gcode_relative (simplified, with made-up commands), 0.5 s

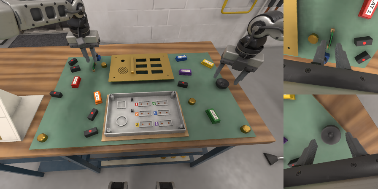R 486 -338 64, 0 1 -100, -47 -88 -1, 66. L 602 228 65, 0 0 -100, -5 100 0, 22. Base. Head 0 53. Camera 114 0 451, 60 0 -80, 0 -100 0

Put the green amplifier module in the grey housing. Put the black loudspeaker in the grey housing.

T1 G91 G1 X0.0 Y-0.1 Z-20.0
T2 G91 G1 X0.0 Y-0.6 Z-23.5 A0.0 B0.0 C0.5 S21.9
